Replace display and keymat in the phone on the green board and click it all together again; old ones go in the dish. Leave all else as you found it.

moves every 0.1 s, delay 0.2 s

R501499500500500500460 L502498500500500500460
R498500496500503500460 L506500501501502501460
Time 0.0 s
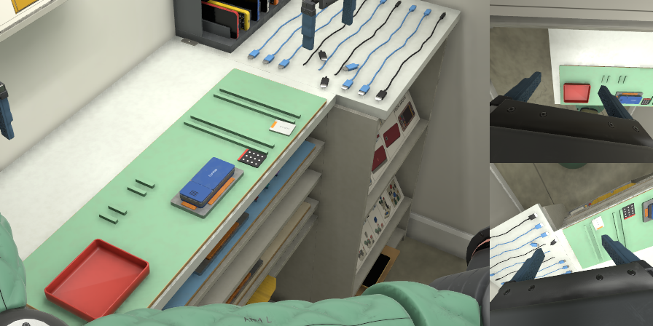C541 R538679547500600500433500426110e651643600 L401669448500600500567500574110e454634334

R492502490500507500460 L513503504503506503460
R483504481500513500460 L522508507506512506500
R475507471500520500471e460492494 L531513510509517508460
R469509465500525501500e454489491 L539516513512521508460
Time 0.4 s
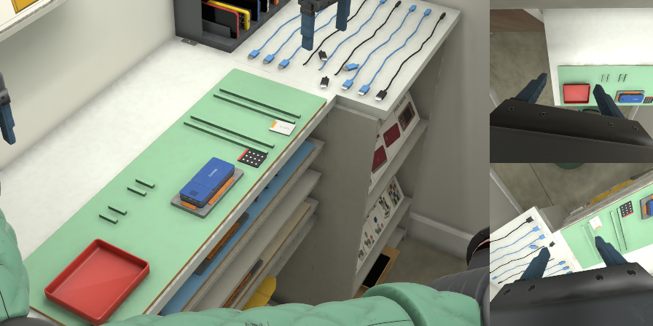C541 R536679544500600500428500431076e648643600 L404670449497600503571500570078e454635332

R465510462500527501500e450489489 L545518515514524508460
R464512461500528501500e446491486 L548519517515526508470
R464514460500528500500e446491484 L549520518516526507500
R465514461500528500500e446492482 L550520519517526505500
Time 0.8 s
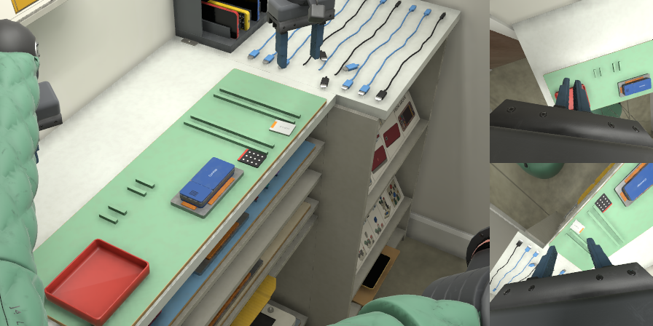C541 R522684529500600500408500461058e631638597 L420678454489597522589500545000e456643322

R465514462500528501500e448495481 L549519519517525503500
R465515462500528501500e449495479 L550520520517525501500
R466517463500528501500e451496477 L550520520517525500500
R467519463500528501500e451498475 L550519521518526498500
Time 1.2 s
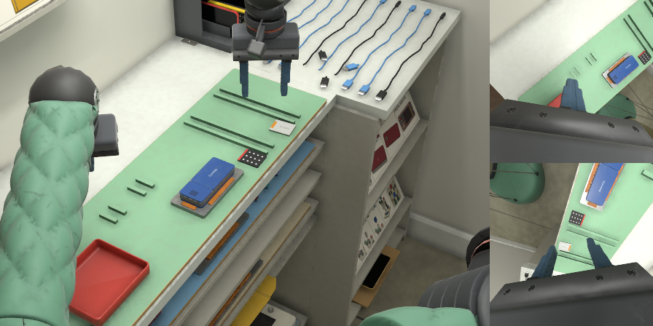C541 R506690513501600500400501501058e610633589 L440687462495588547600500509000e458653313

R468521463500528501500e452501474 L549520520517526497500
R469524466500524501500e454506475 L549521521517526495500
R473528471500516501500e459511478 L548522522517525494500
R482528479499509501500e469514484 L543523524513520494500
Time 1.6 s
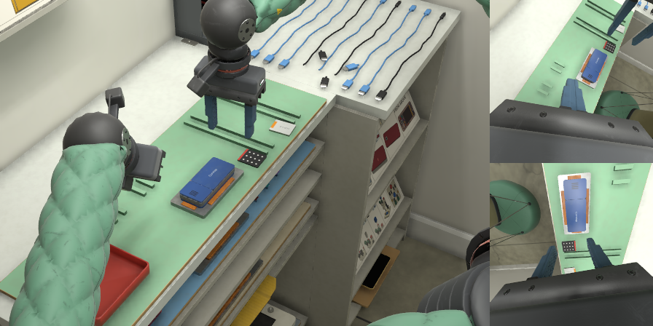C541 R491699497501600501409500541058e590630579 L461696471518574565596500472000e459661309

R490523488 L537523524508512496500
R498513496 L529519522504506498500
R501505499 L520514517e489499522
L511508510
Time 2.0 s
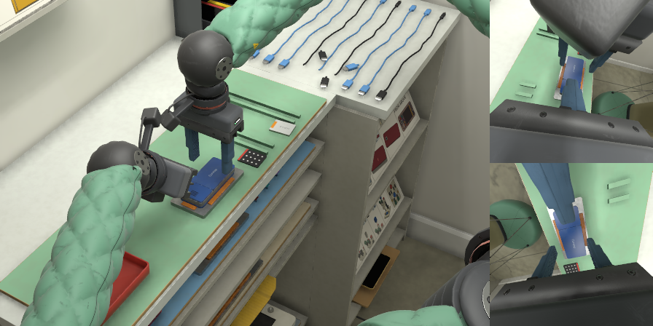C541 R484710489500600500414500552058e578634572 L477706480539562568587500450000e455665316

hold
R501498499
hold
hold
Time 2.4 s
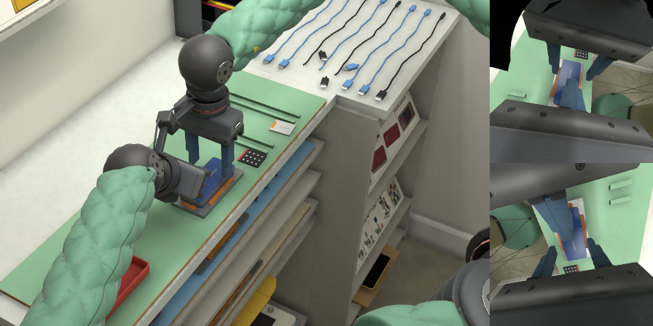C541 R484711489500600500414500551058e577634572 L481710484540561568586500449000e452664321

hold
hold
R503498501 L503498501
hold
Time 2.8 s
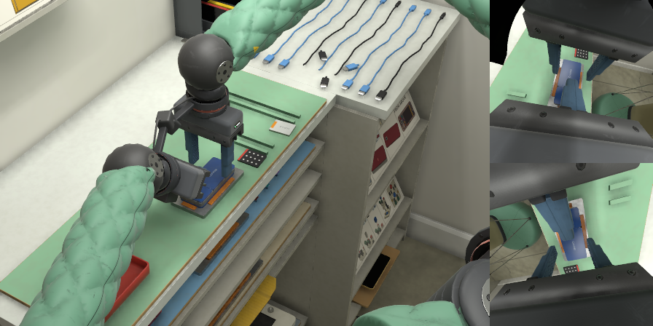C541 R484711489500600500414500551058e577634572 L481710484540561568586500449000e452664321

R502497500
L502498500
hold
hold
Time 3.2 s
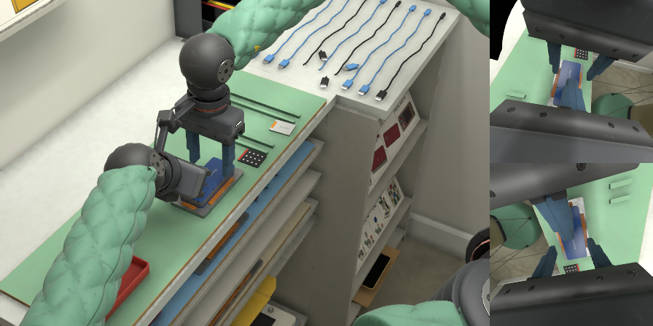C541 R484711489500600500414500551058e578634572 L481709484540561568586500449000e452664321

L500503500
R501500500 L500508499
R499507500 L499512499
R497514499501499500500 L499513499
R498515499 L499511499
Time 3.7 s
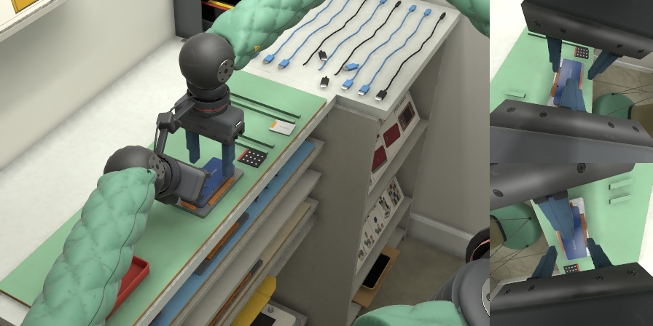C541 R484711489500600500414500551058e578634572 L481711484540561568586500449000e452664321

R500511500500500500500 L500507499
R502506501 L501505500499500500500
hold
hold
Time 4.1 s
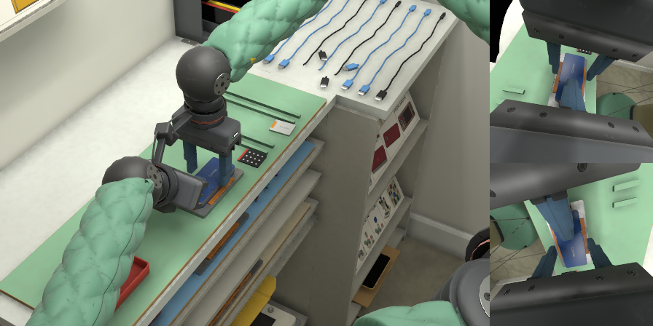C541 R483716489500600501414500551058e575637572 L480715483540560569586501449000e452666321

R500499500500500500481
L502505500
hold
hold
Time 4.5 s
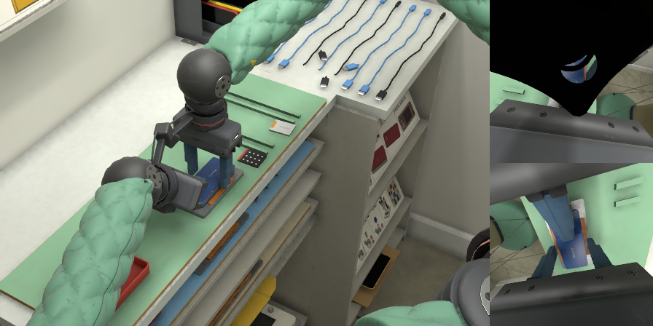C541 R483718489500600500414500551050e575638572 L480715483541560569586500449000e452667321

hold
R501497500
R501496500
R501495500
R501495500
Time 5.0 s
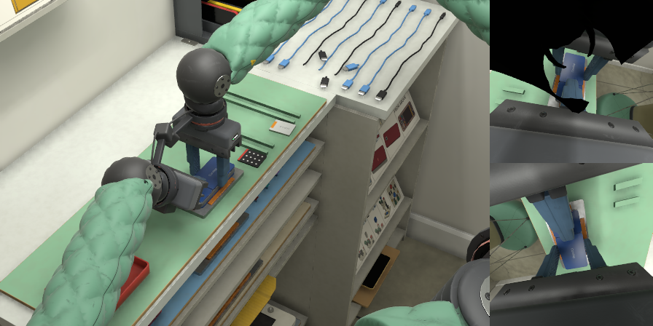C541 R483717489500600500414500551047e575638572 L480715483541560569586500449000e452667321

hold
hold
hold
R502494507
R503491516
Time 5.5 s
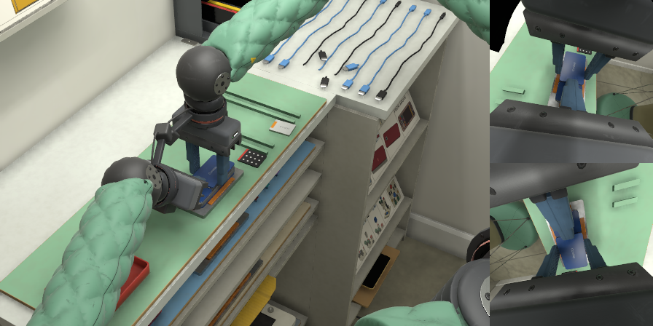C541 R483716489500600500414500551047e575637572 L480715483541560569586500449000e452667321

R505491531
R507495543
R508498552e527507520
R508499554e527507519
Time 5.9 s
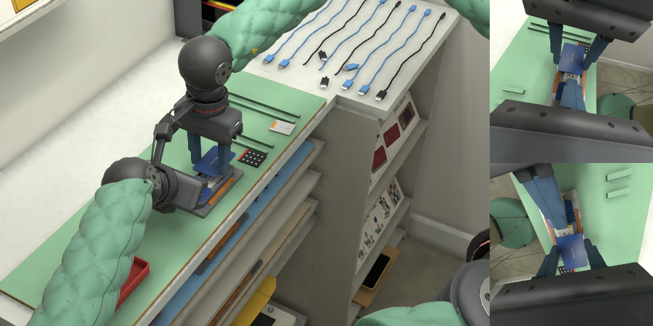C541 R484714496500600500414500551047e580637575 L480715483541560569586500449000e452667321

R507498554e527507518
R507498554
R508499555
R509499555
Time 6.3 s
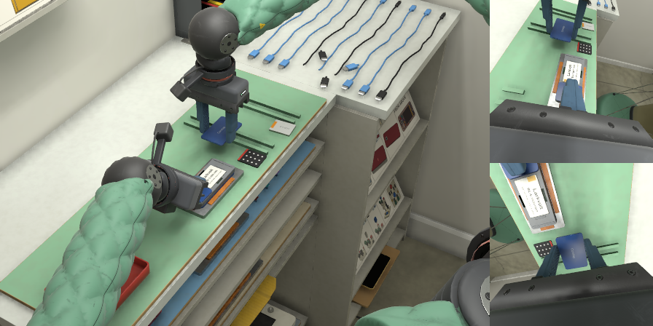C541 R487714518500600500414500551047e593639584 L480715483541560569586500449000e452667321

R508500555
R508502552e519507510
R506510542e513510508
R504517528e506514506
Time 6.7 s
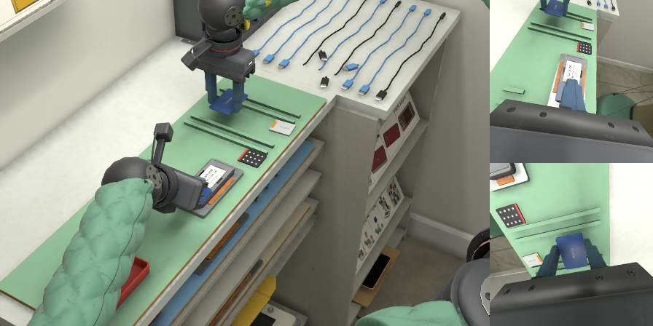C541 R490714541500600500414500551047e605643591 L480715483541560569586500449000e452667320

R503519516
R501511505500501500511
hold
R501500499
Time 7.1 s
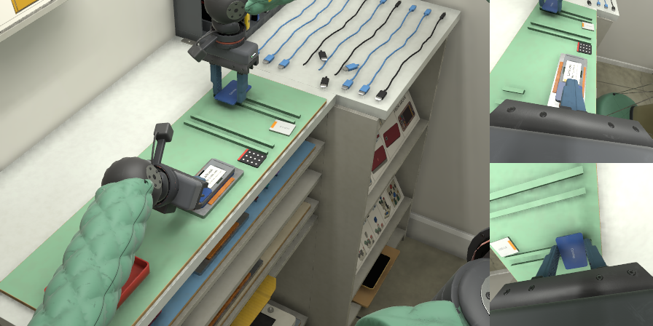C541 R491720555500600500414500551047e610646594 L480715483541560569586500449000e452667320

hold
hold
hold
hold
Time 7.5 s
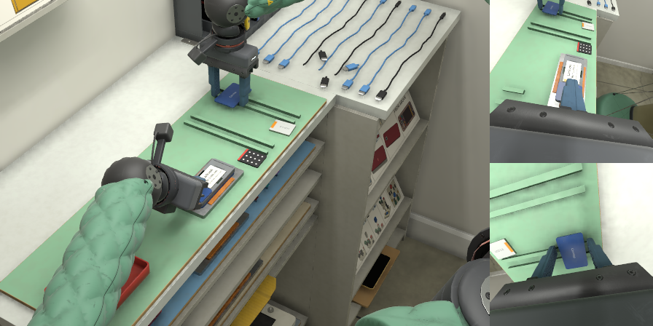C541 R491721555500600500414500552058e610647594 L480715483541560569586500449000e452667320

hold
hold
R501499499
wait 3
R501489500
R501480498500499501484
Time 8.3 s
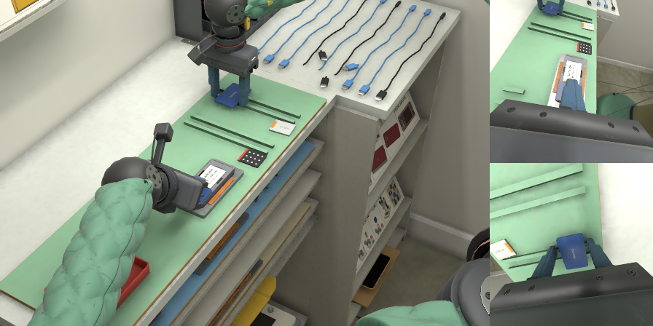C541 R491721554500600500414500552058e610647594 L480715483541560569586500449000e452667320

R500479488
R499485475500500500500
R496491462
R495495453e473493487
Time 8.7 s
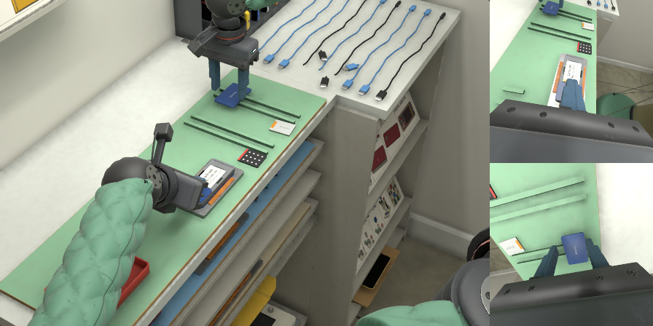C541 R491715551500600500414500551043e610645593 L480715483541560569586500449000e452667320

R495499449
R496499448
R496499448
R496499449
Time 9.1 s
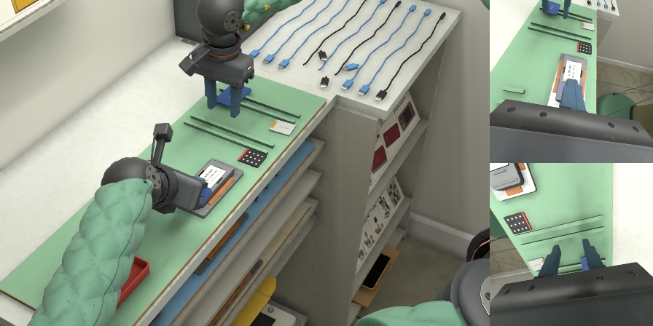C541 R489714531500600500414500551042e602641589 L480715483541560569586500449000e452667320

R496499447e467495480
R496499447
R495498450
R496499455
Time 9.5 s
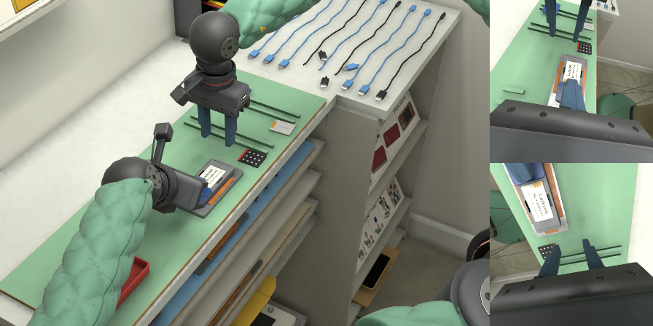C541 R486714509500600500414500551042e590639582 L480715483541560569586500449000e452667320

R497500466
R499501479
R501500489
R501499497
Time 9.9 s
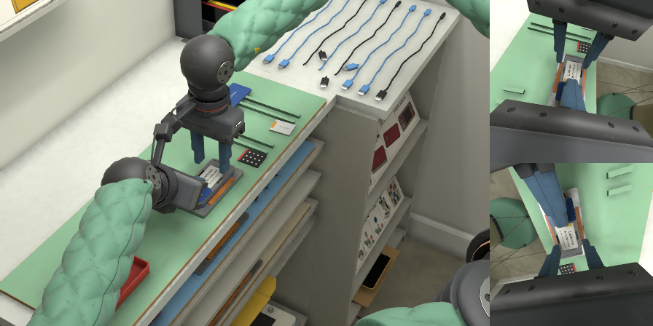C541 R484714493500600500414500551042e579637574 L480715483541560569586500449000e452667321

R501499500500499500500
hold
hold
R501502500
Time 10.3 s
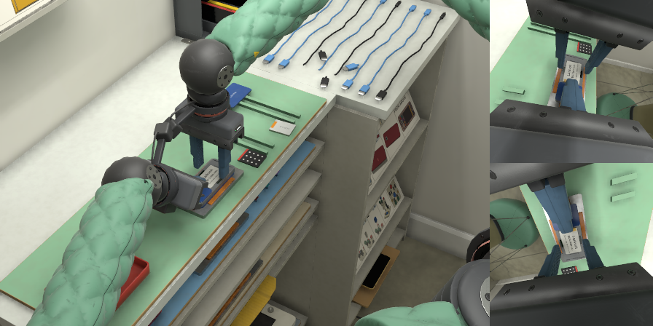C541 R484714491500600500414500551042e578637573 L480715483541560569586500449000e452667321

R501506500
R502508501
R502506501500501500500
R501503500
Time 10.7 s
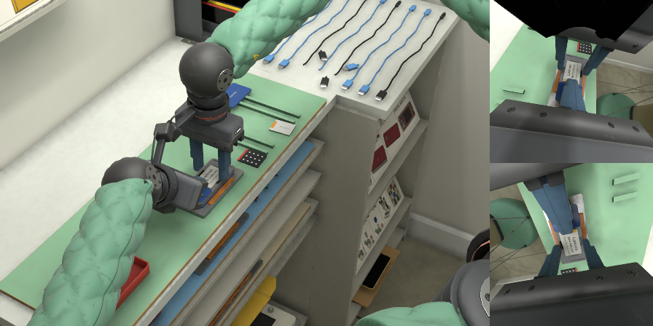C541 R484716491500600500414500550042e577638573 L480715483541560569586500449000e452667321

hold
hold
R501500500500500500483
hold
hold
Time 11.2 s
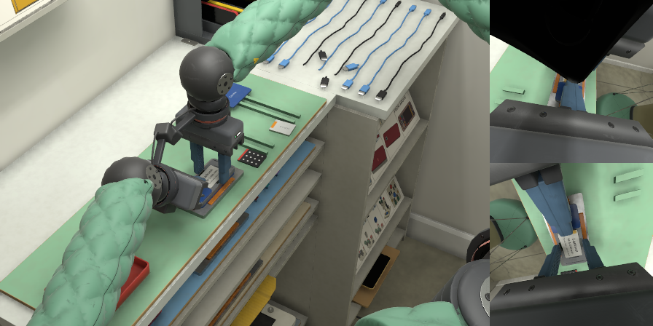C541 R484718491500600500414500551042e577639573 L480715483541560569586500449000e452667321

hold
hold
R502499500500500500492
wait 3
R501494500 L502499500e498496505
R502489502 L503495501
R507488515e510497506 L507494508
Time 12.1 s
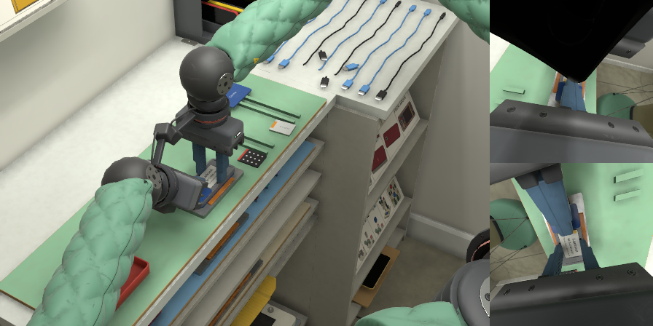C541 R484718491500600500414500551033e577639573 L480715483541560569586500449000e452667321

R513490530e521499515 L511495514
R518494543e530504522 L512500517
R520497549e534507524 L511503515
R522499553e537509524 L507507509
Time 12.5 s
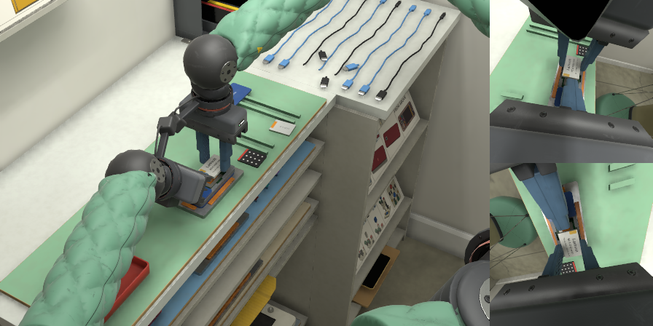C541 R487714497500600500414500551033e583637577 L482714486541561568586500449000e450664325

R522498553e538509523 L503507503
R522499553e538510521 L501507499
R521499553e537510519 L501505499
R521499554e537509517 L501505500
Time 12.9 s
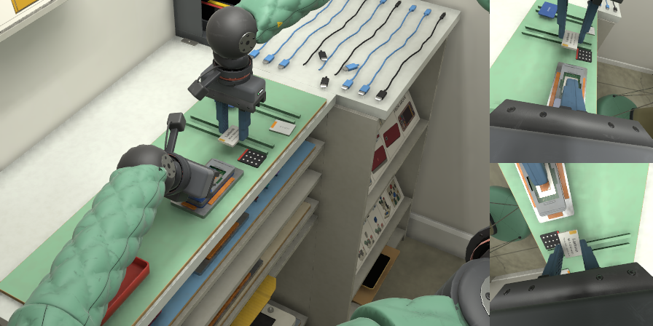C541 R495714519500600500414500551033e600638587 L484717491540561568586500449000e448663329

R521501553500501500500e535510515
R518509545
R514516535 L501505500
R507516518
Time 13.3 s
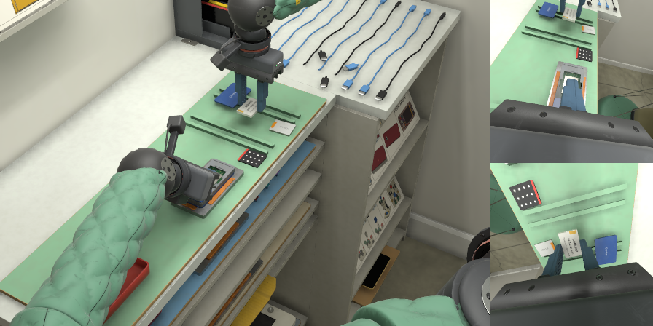C541 R504714541500600500414500552033e617641594 L484717490541560569586500449000e448664329

R503510506500500500511
R501504500
hold
hold
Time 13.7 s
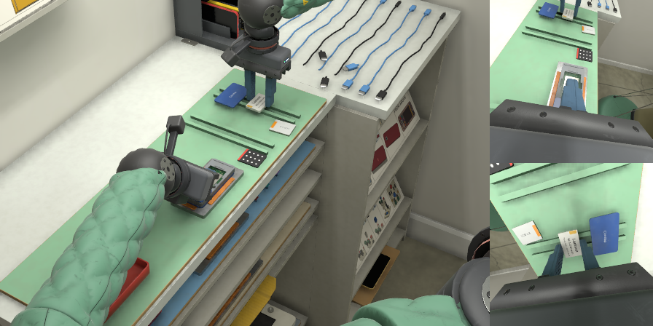C541 R507720550500600500415500552033e623646597 L484717490541560569586500449000e448664329

hold
L502505500
hold
R501499500
hold
R501498500
R501490500
R501482498500500500514
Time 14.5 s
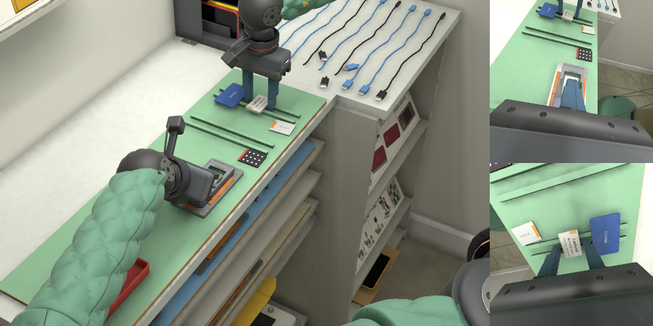C541 R507720550500600500415500552044e623646597 L484717490541560569586500449000e448664329

R497481487
R491487473e479491492
R486493460e467492488
R484497453e462494486
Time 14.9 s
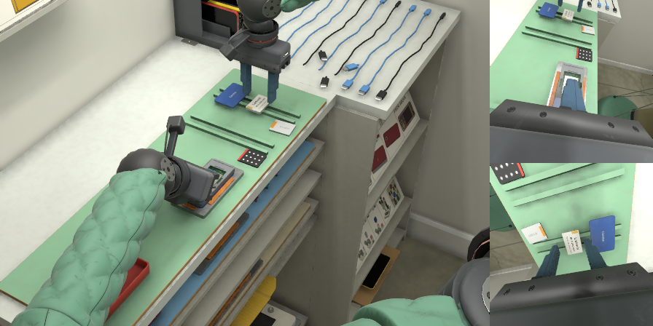C541 R506714547500600500415500552057e622644597 L484717490541560569586500449000e448664329

R483499450500499501500e460497485
R483499449e459497483
R483499448
R483498448
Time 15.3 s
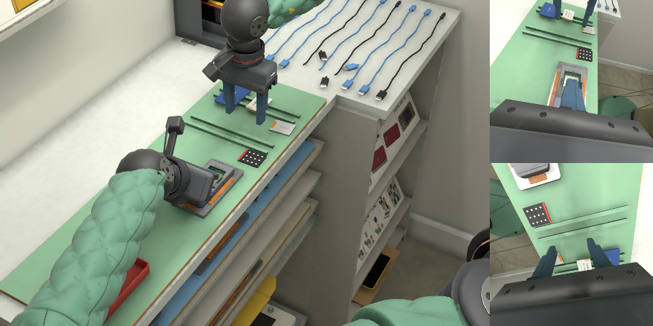C541 R499714527500600500414500551058e608640591 L484717490541560569586500449000e448664329

R483499449
R485499454e461498477
R489500466
R493501479
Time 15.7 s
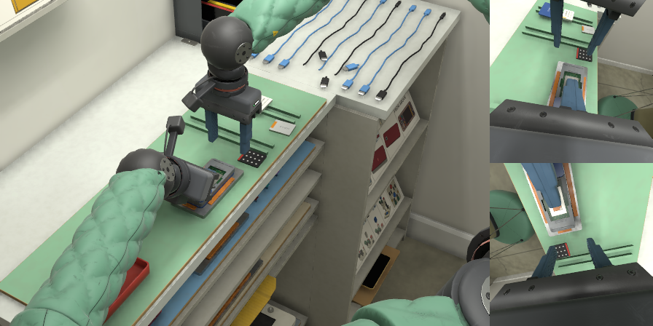C541 R491714505500600500414500551058e592638583 L484717490541560569586500449000e448664329

R498502490
R500500497
hold
hold
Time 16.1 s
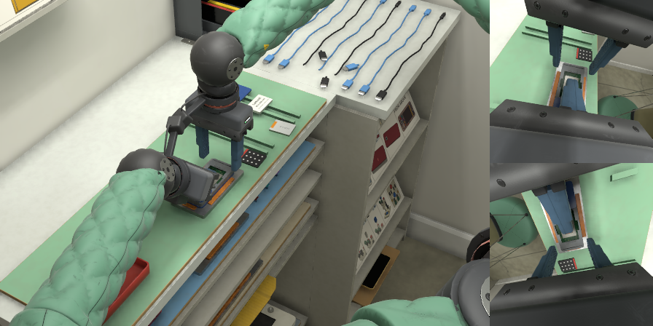C541 R488715497500600500414500551058e583637577 L484717490541560569586500449000e448664329

R502504500
R502509500
R501510500
R501508500
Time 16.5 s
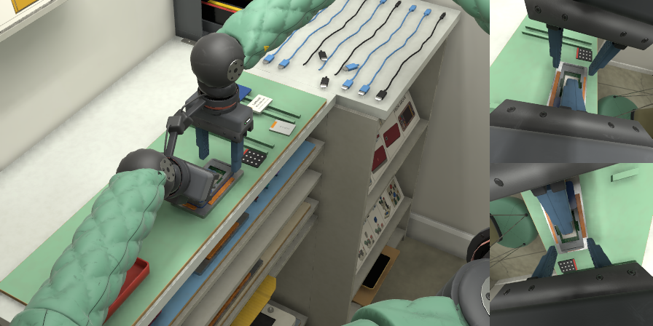C541 R488716497500600500414500551058e583637577 L484717490541560569586500449000e448664329

R501504500
hold
hold
R501499500500500500481
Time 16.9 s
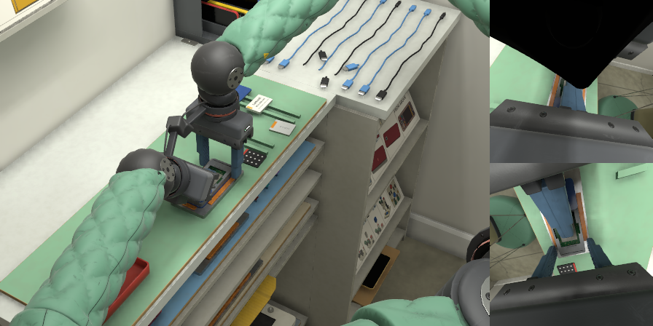C541 R488719497500600500414500551058e583639578 L484717490541560569586500449000e448664329

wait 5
R501498500
R501496501
R501495501
R501493500
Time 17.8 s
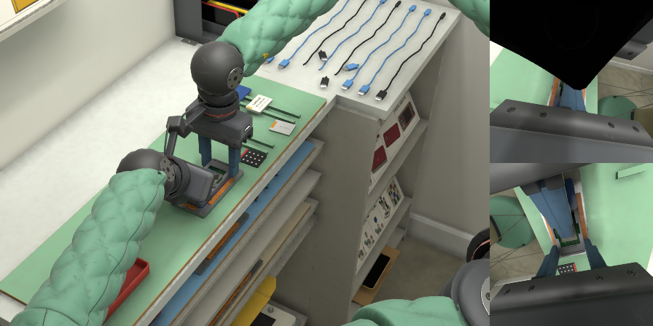C541 R488719497500600500414500551047e582639578 L484717490541560569586500449000e448664329

R502495500
hold
hold
hold
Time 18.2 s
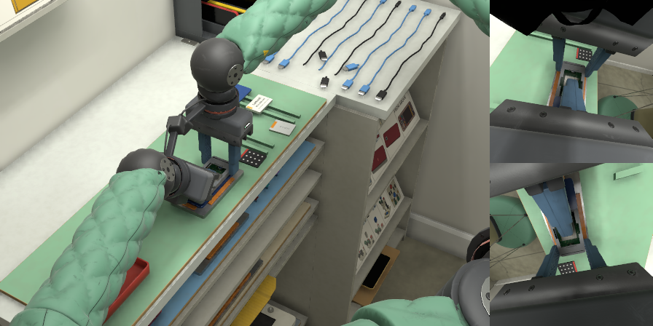C541 R488717497500600500414500551047e583639578 L484717490541560569586500449000e448664329

L501499499
L500492497
L496482491
R502497500 L493474485
R502492503 L495476487
